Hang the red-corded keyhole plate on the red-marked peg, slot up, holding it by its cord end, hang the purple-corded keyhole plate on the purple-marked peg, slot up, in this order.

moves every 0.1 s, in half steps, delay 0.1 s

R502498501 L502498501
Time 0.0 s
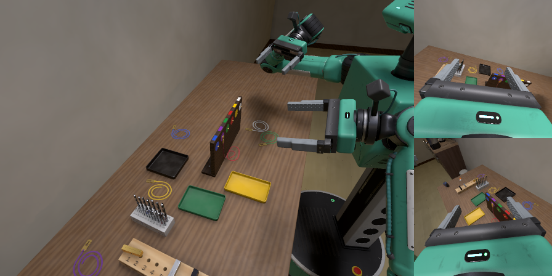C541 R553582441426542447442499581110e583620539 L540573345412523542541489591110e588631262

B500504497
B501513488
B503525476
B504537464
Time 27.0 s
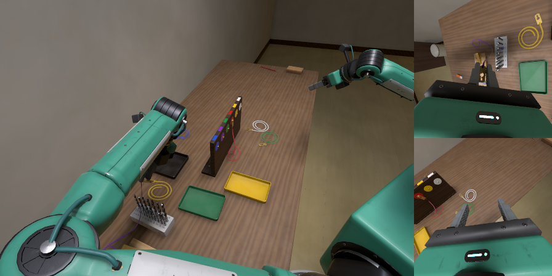C541 R613615464461567563585500553070e716618405 L449625351456587478560547564015e450571274

L582486527479558495500e521466545
L582488527479558495500e519476549
L579490528477558498500e524472555
L579490528476558500500e539454558
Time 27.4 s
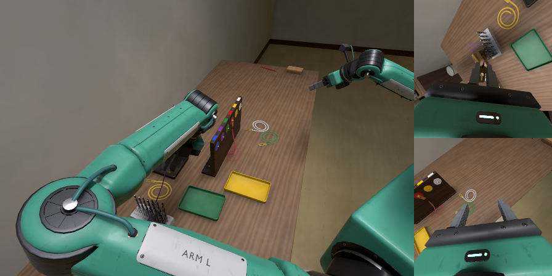C541 R613615464461567563585500553070e715618405 L466622357451586484582551525015e455563283

L579488530475556504500e545450560
L581488532475556507500e545462565
L581492534475556507500e543476571
L577496536474554508500e547476571
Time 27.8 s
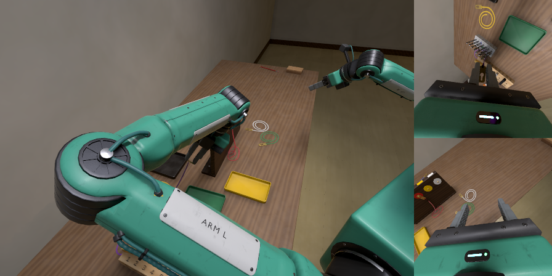C541 R614616464461567563585500553070e715618405 L485620365444582492581553474015e464554296

L576500538473554510500e567460571
L578500542473554513500e574460571
L577504546472554514500e572478575
L576510553472554514500
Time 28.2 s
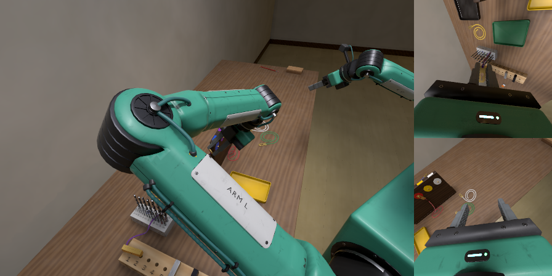C541 R613616464461567563585500553070e715618405 L501619374435576500558549435015e477546311

L570520561473552517500
L563530566473552517500
L554542572471552519500
L542552578471552519500
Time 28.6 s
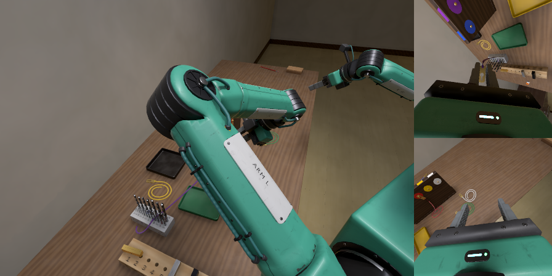C541 R613616464461567563585500553070e715618405 L515623385429570509527540412015e491547327

L530564584471552519500
L522570588471550519500
L513568581475546517500e533558554
L504562570479538515500
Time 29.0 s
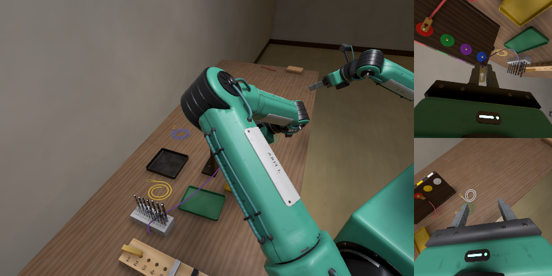C541 R613616464461567563585500553070e715618405 L524637405426562524483517403015e502556341

L484552553483530510500
L468542541487524508500
L459534529494514505500
L459526519
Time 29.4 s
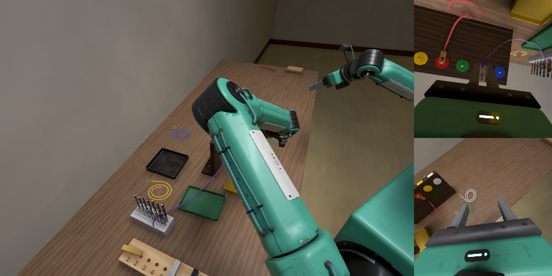C541 R614616464461567563585500553070e715618406 L522648417427560532460501408015e505564347

L473514510
hold
hold
hold
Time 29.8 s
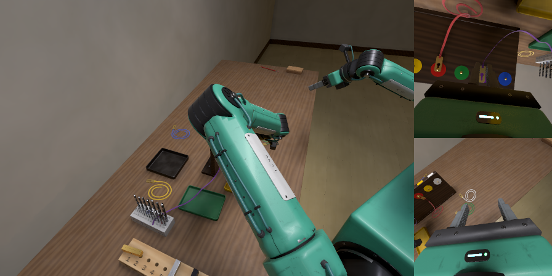C541 R613616464461567563585500553070e715618405 L517652421427559534458500409015e503567348

hold
hold
L498498496
L496498495
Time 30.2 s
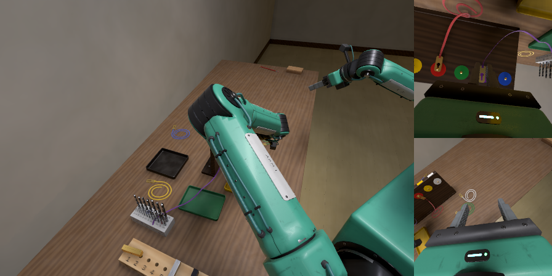C541 R613616464461567563585500553070e715618405 L517652421427559534458500409015e503567348

hold
hold
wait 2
L491496496
L484494495
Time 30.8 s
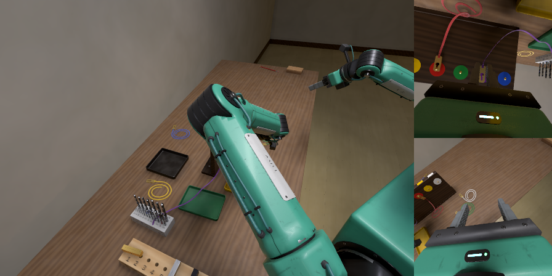C541 R613616464461567563585500553070e715618405 L516652420427559533459500409015e503567347

L486496495
hold
hold
hold
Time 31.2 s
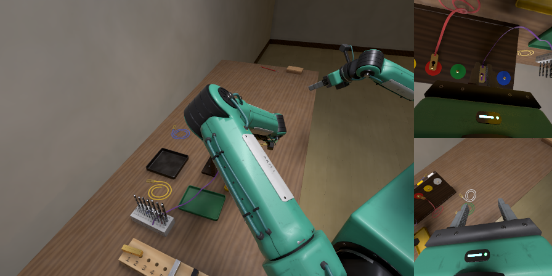C541 R613616464461567563585500553070e715618405 L514652420427559533459500409015e501566346

hold
L493498500
L489498502
L486498502
L488498503
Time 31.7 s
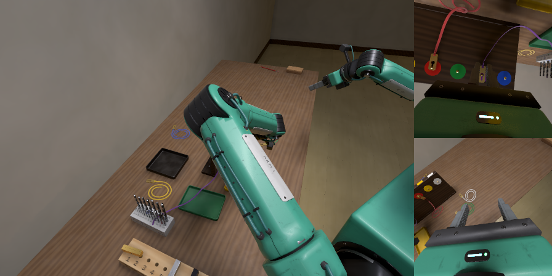C541 R614616464461567563585500553070e715618405 L513652420427559533459500409015e501567346

L492502501
L497506498
L500508497
L500510497
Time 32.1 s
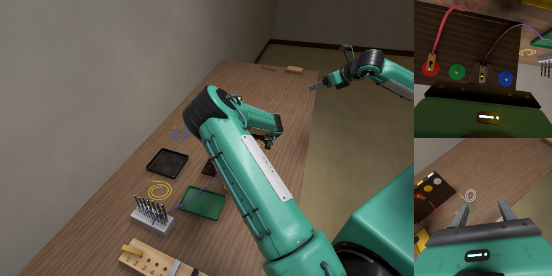C541 R614616464461567563585500553070e715618405 L511652421427559533459500409015e500567346

L500510497
L500508497
hold
L500500497
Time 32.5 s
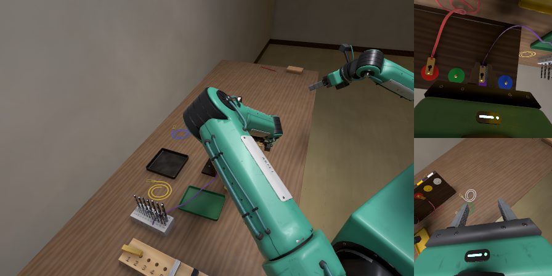C541 R613616464461567563585500553070e715618405 L512654421427559533459500409015e500569347

hold
hold
L500500497498500499517
hold
hold
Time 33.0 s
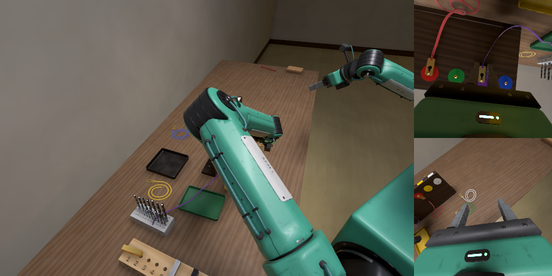C541 R613616464461567563585500553070e715618405 L512655421427560533459500409029e500569347

hold
L506496495
L520492490
L532486484
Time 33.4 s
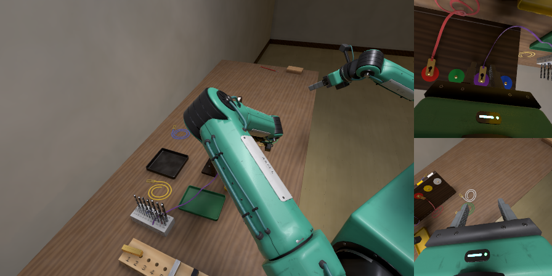C541 R613616464461567563585500553070e715618405 L512655421427560533459500409032e500569347

L540480479
L549470476
L558460471
L567454469
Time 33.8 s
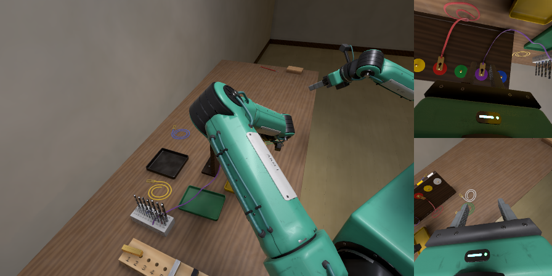C541 R613616464461567563585500553070e715618405 L522650417427560533459500409032e504566348

L569452466
L558458471
L542470479
L524482488
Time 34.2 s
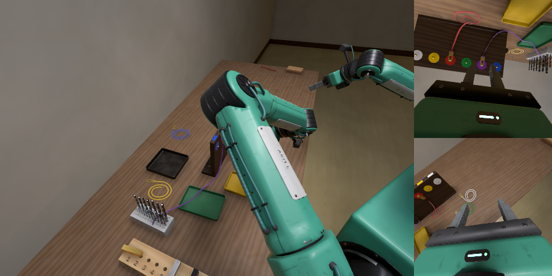C541 R614616464461567563585500553070e715618405 L535641411427560533458500409032e510560347

hold
L501496496
hold
hold
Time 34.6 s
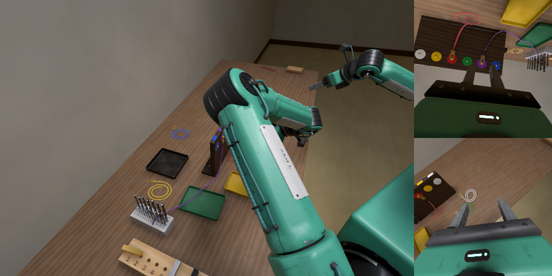C541 R613616464461567563585500553070e715618406 L537640410427560533459500409032e512559347

hold
hold
hold
hold
